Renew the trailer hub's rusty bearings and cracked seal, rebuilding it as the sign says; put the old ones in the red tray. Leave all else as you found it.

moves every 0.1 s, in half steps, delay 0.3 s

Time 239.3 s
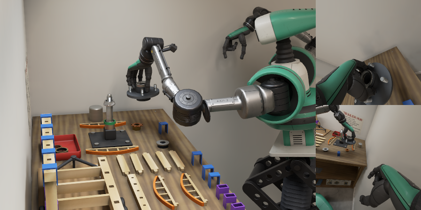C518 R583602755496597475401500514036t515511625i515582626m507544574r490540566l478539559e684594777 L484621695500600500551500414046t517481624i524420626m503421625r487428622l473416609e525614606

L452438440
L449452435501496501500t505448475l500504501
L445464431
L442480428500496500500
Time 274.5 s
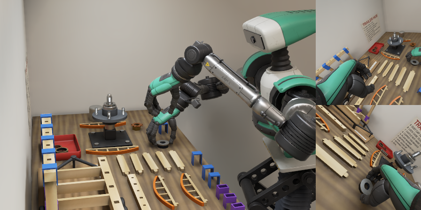C518 R506663650498600499406498465045t515516625i521576626m504576626r488576622l473580611e557635739 L505604571506597525597500475022t515472625i521435626m504435625r487434622l473432609e587599511

R500496500
R500490500t501510498i500492499m500495499r500497500l500497500
R500488500i500492499m500494499l500497500
Rr500497500
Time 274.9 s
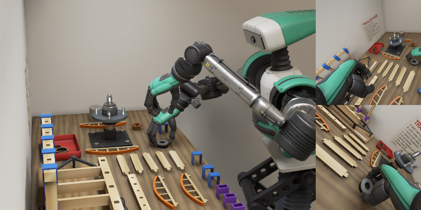C518 R506663650498600499406498465041t515519624i521575625m504576625r488572622l472574609e557635739 L505604571506597525597500475022t515472625i521435626m504435625r487434622l473432609e587599511

Rt501510498
hold
hold
hold
hold
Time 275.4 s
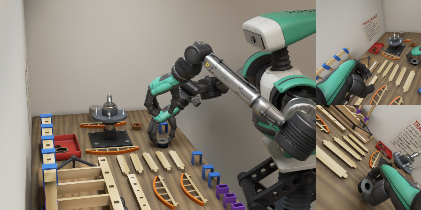C518 R506662650498600499406498465039t515519624i521573625m504574625r488568622l472571609e557635739 L505604571506597525597500475022t515472625i521435626m504435625r487434622l473432609e587599511

R501500501
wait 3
R500478500
R499456501
R489442503
R475440506e477472495
R454432511
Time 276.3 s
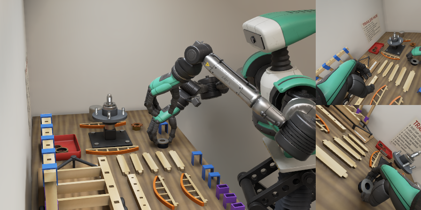C518 R506661650498600499406498465039t515520624i521573625m504574625r488568622l472570609e557634739 L505604571506597525597500475022t515472625i521435626m504435625r487434622l473432609e587599511

R440420514
R430412516
R428410517
R425410517
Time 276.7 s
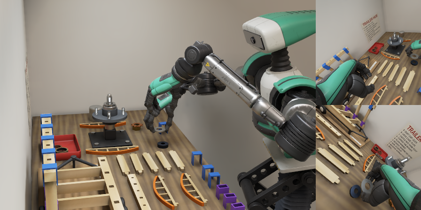C518 R502649651498600499406498465039t516520624i521573625m504574625r488568622l472570609e552629737 L505604571506597525597500475022t515472625i521435626m504435625r487434622l473432609e586600511

R424412519
R418420519499500501500
R413430522
R404448522e475456462
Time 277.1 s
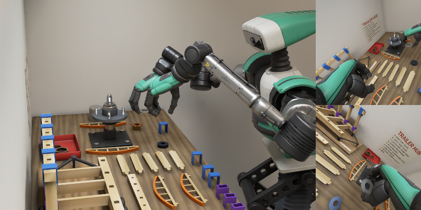C518 R487632655498600499406498465039t516520624i521573625m504574625r488568622l472570609e546621732 L505603571506597525597500475022t515472625i521435626m504435625r487434622l473432609e586600511

R400466524e476460461
R411482521e482470464 Le504496498
R434490517
R463494509
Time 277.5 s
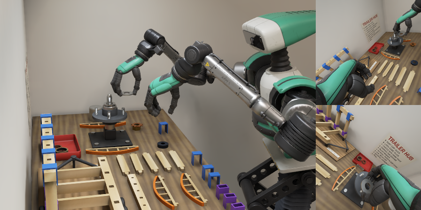C518 R469618659499600499406498465039t516520624i521573625m504574625r488568622l472570609e540612725 L505604571506597525597500475022t515472625i521435626m504435625r487434622l473432609e586600511

R487500505
hold
hold
R500500500
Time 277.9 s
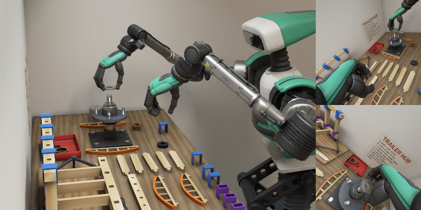C518 R455615662499600499406498465039t516520624i521573625m504574625r488568622l472570609e537607718 L505604571506597525597500475022t515472625i521435626m504435625r487434622l473432609e587599511

hold
hold
R501514499
R503528500
R501538501
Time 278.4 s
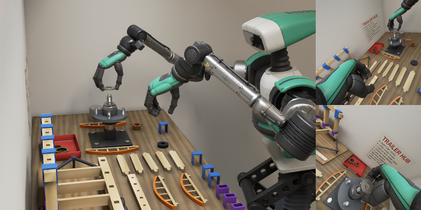C518 R455616662498600499406498465039t516520624i521573625m504574625r488568622l472570609e537608718 L505604571506597525597500475022t515472625i521435626m504435625r487434622l473432609e587599511

R501532501
R500524500
R500512497
R500504497
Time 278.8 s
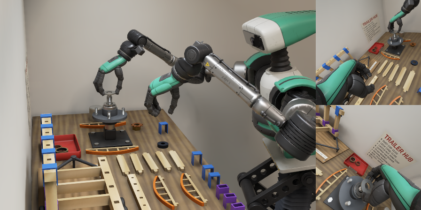C518 R455620662498600499406498465039t516520624i521573625m504574625r488568622l472570609e538610719 L505604571506597525597500475022t515472625i521435626m504435625r487434622l473432609e587599511

R503500497
R504500498
R504500501
R503500506
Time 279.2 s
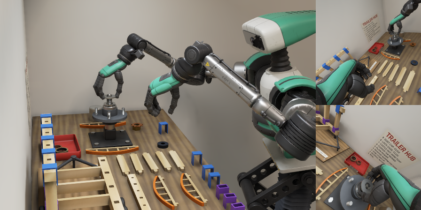C518 R455624662498600499406498465039t516520624i521573625m504574625r488568622l472570609e538612720 L505604571506597525597500475022t515472625i521435626m504435625r487434622l473432609e587599511

R500500506
R499500504
R496500502
R497500500
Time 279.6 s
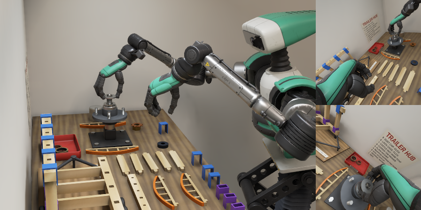C518 R456624662498600499406498465039t516520624i521573625m504574625r488568622l472570609e538613720 L505604571506597525597500475022t515472625i521435626m504435625r487434622l473432609e587599511

R497500497
R501500496
R504500496
R504500498
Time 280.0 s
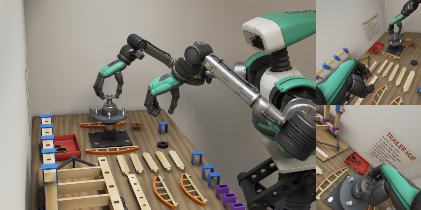C518 R455624662498600499406498465039t516520624i521573625m504574625r488568622l472570609e538613720 L505604571506597525597500475022t515472625i521435626m504435625r487434622l473432609e587599511

R504500501
R504500504
R502500504
Rt500509499i499493499m501495499
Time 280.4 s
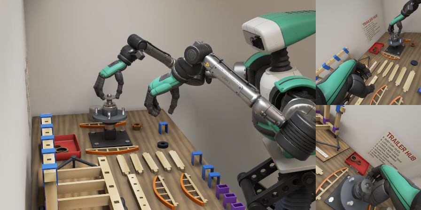C518 R456624662498600499406498465039t516520624i521573625m504574625r488568622l472570609e538613720 L505604571506597525597500475022t515472625i521435626m504435625r487434622l473432609e587599511

R500498500
R499498499
hold
hold
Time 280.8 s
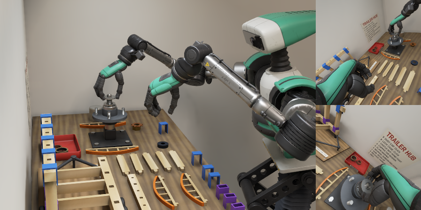C518 R456625662498600499406498465039t516520624i521573626m504574625r488568622l472570609e538613721 L505604571506597525597500475022t515472625i521435626m504435625r487434622l473432609e587599511

hold
R501510501
R501522501
R501530501
R500526500
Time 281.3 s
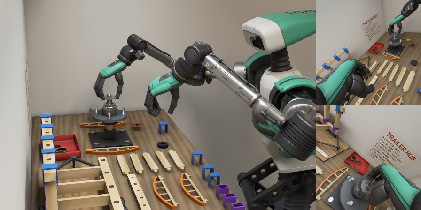C518 R455625662498600499406498465039t515519624i521573625m505574625r488568622l472570609e538613720 L505604571506597525597500475022t515472625i521435626m504435625r487434622l473432609e587599511

R500516500
hold
hold
Rt500506499i500497499m500498499
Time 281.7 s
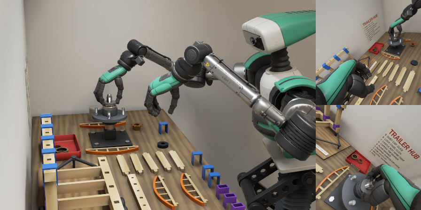C518 R456629662498600499406498465039t515519624i521573625m505574625r488568622l472570609e539616721 L505604571506597525597500475022t515472625i521435626m504435625r487434622l473432609e587599511

Rt501500500i500499500m500499500
Rt500499500i500501500m500501500r500501500l500501500
Rt500498500i500502500m500502500r500502500l500502500
Rt500498500i500502500m500503500r500503500l500503500
Rt500497500i500503500m500503500r500504500l500504500
Rt500493500i500509500m500508500r500513500l500513500
Ri500508500m500506500r500513500l501510500
hold
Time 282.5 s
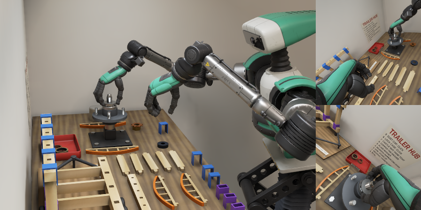C518 R456630662498600499406498465043t515517624i521575625m504576625r488570622l472572609e539616721 L505604571506597525597500475022t515472625i521435626m504435625r487434622l473432609e587599511

Rl500503500
hold
hold
Rl500501500
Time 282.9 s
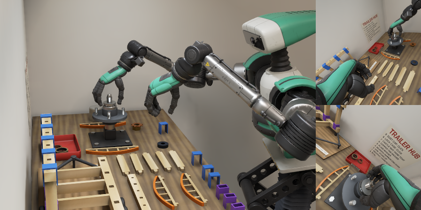C518 R456630662498600499406498465057t515511624i521583625m504583625r488583622l473583609e539616721 L505604571506597525597500475022t515472625i521435626m504435625r487434622l473432609e587599511

hold
R501486501
R501462501
R500444500
R501442499
R501458499
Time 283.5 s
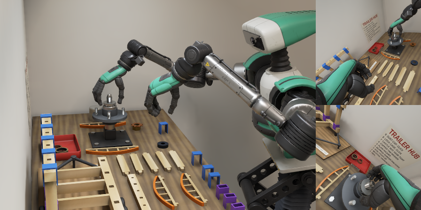C518 R456629662498600499406498465058t515510624i521583625m504583625r488584622l472586609e539616721 L505604571506597525597500475022t515472625i521435626m504435625r487434622l473432609e587599511

R503478500
hold
hold
hold
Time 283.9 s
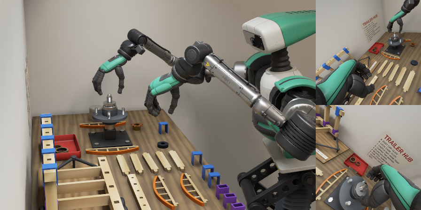C518 R456619662498600499406498465058t515510624i521583625m504583625r488584622l472586609e537611719 L505604571506597525597500475022t515472625i521435626m504435625r487434622l473432609e587599511

hold
Rt500498501i500503501m500496498r500499500
Rt500491501i498511501m500482489r500484495l501492501
Rt500484500i496517499m501464469r501462477l504471495
Rt500482498i495517497m502467460r502460458l507453472
R500498500t500487498i496512498m502481463r504475455l505463456
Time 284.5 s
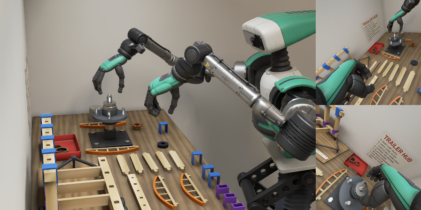C518 R456619662498600499406498465059t515508625i521586626m504580624r488583622l472586609e537610719 L505604571506597525597500475022t515472625i521435626m504435625r487434622l473432609e587599511

Rl503485461
Rl501499479
Rm500500497r500500494l501501492
R502500504499498499500t500502501i500498501l500500495
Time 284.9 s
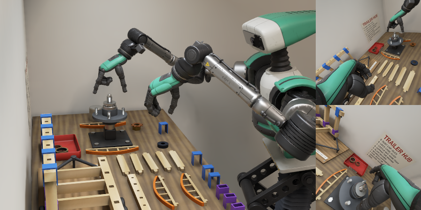C518 R456619662498600499406498465070t515489623i516606624m506544580r490540576l478537575e537610719 L505604571506597525597500475022t515472625i521435626m504435625r487434622l473432609e587599511

R516496526494494497500t500508501i500493501e512502528
R532494553490490493500t500512501i500488501e524508553
R549496579486488492500t500513501i500488501
R556508592484486490500i500488500
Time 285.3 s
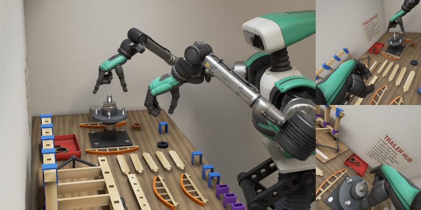C518 R456619662498600499407498464070t515489623i515604624m506543575r490540567l479539560e537610719 L505604571506597525597500475022t515472625i521435626m504435625r487434622l473432609e587599511

R555532591486486492500i500489500
R549562579487486490500t500503498i500496500
R541586564486486489500t500507499i500497500
R532598553486488489500t500501500i500496500m500500499r500501499
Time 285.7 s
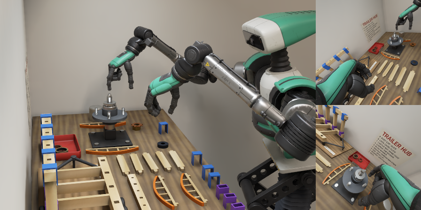C518 R465619677504599489410499457047t515504626i515588626m506543575r490540567l478539560e544614732 L505604571506597525597500475022t515472625i521435626m504435625r487434622l473432609e587599511

R524604545486488489500t500505500i500490499m500500497r500500498l501501498
R521604539487488490500i500499500m499500500r499500500l501500500
R516588532486486492500t500505500i500499500m500500501
R512566522486488492500t500502500i500505500r500500501l500500501
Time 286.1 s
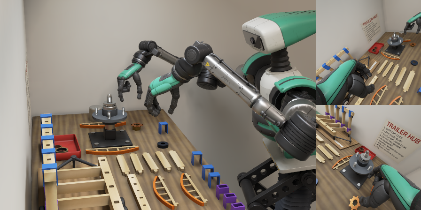C518 R473636690512597480414500449040t515507625i515581625m506543574r490540566l478539559e556623744 L505604571506597525597500475022t515472625i521435626m504435625r487434622l473432609e587599511

R505534513491492495500
hold
hold
hold
